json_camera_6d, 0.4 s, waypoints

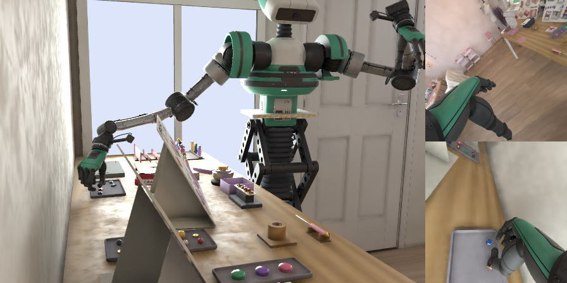R -392 165 1356, -1 99 16, -28 15 -95, 9, tips 17 29 106, 18 64 108, 7 44 74, -10 40 66, -21 39 60. L 650 -251 1329, -1 99 16, -21 -15 97, 96, tips 15 12 123, 21 -106 124, 4 -106 125, -13 -107 122, -28 -104 102. Base. Camera 391, 1 -99 -15
{"right": {"position": [-0.392, 0.165, 1.356], "rotation": [0.959, 0.052, -0.279, -0.284, 0.151, -0.947], "gripper": 0.009, "thumb": [0.017, 0.029, 0.106], "index": [0.018, 0.064, 0.108], "middle": [0.007, 0.044, 0.074], "ring": [-0.010, 0.040, 0.066], "little": [-0.021, 0.039, 0.060]}, "left": {"position": [0.650, -0.251, 1.329], "rotation": [-0.978, 0.026, -0.207, -0.208, -0.153, 0.966], "gripper": 0.096, "thumb": [0.015, 0.012, 0.123], "index": [0.021, -0.106, 0.124], "middle": [0.004, -0.106, 0.125], "ring": [-0.013, -0.107, 0.122], "little": [-0.028, -0.104, 0.102]}, "base": [0.000, 0.000, 0.000]}

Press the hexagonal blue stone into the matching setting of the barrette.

{"right": {"position": [-0.380, 0.174, 1.350], "rotation": [0.942, 0.055, -0.332, -0.337, 0.141, -0.931], "gripper": 0.009, "thumb": [0.017, 0.029, 0.106], "index": [0.018, 0.064, 0.108], "middle": [0.007, 0.044, 0.074], "ring": [-0.010, 0.040, 0.066], "little": [-0.021, 0.039, 0.060]}, "left": {"position": [0.650, -0.251, 1.329], "rotation": [-0.978, 0.026, -0.207, -0.208, -0.153, 0.966], "gripper": 0.096, "thumb": [0.015, 0.012, 0.123], "index": [0.021, -0.106, 0.124], "middle": [0.004, -0.106, 0.125], "ring": [-0.013, -0.107, 0.122], "little": [-0.028, -0.104, 0.102]}, "base": [0.000, 0.000, 0.000]}
